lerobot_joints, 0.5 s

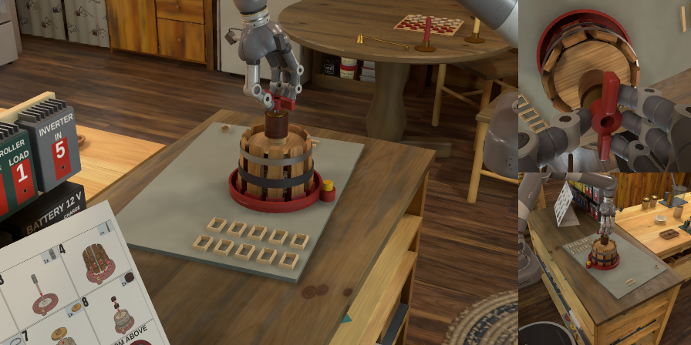R joints -43 50 -54 81 1 96 69, 626 78 252, -20 -15 -97, -32 -92 21, 28, tips 0 -24 175, 30 17 176, 0 27 179, -30 16 177. Torso joints 841. Base. Camera 78 1393 806, 36 -81 -46, -91 -41 1
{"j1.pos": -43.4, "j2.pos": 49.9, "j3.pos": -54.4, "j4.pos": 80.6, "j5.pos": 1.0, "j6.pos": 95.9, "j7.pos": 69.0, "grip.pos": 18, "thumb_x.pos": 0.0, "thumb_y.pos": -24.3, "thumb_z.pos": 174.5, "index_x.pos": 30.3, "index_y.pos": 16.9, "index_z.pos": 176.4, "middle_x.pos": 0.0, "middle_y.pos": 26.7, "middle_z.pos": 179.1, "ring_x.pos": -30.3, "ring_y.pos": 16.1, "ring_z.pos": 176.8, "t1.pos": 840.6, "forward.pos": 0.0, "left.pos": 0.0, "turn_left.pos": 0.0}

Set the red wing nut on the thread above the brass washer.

{"j1.pos": -44.4, "j2.pos": 49.6, "j3.pos": -55.2, "j4.pos": 81.7, "j5.pos": 0.9, "j6.pos": 94.6, "j7.pos": 69.7, "grip.pos": 24, "thumb_x.pos": 0.0, "thumb_y.pos": -29.3, "thumb_z.pos": 174.6, "index_x.pos": 30.3, "index_y.pos": 21.6, "index_z.pos": 176.6, "middle_x.pos": 0.0, "middle_y.pos": 31.6, "middle_z.pos": 179.2, "ring_x.pos": -30.3, "ring_y.pos": 20.7, "ring_z.pos": 177.0, "t1.pos": 840.5, "forward.pos": 0.0, "left.pos": 0.0, "turn_left.pos": 0.0}
